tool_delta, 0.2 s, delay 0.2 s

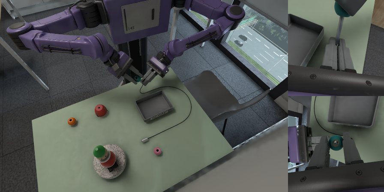R -41 529 424, 65 75 -10, -62 45 -64, 29. L -9 593 450, -68 46 -58, -65 0 76, 6. Base. Camera 672, -1 85 53, 100 2 0

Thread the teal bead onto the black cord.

R486500524500500500472 L500500500500500500494 B500500500
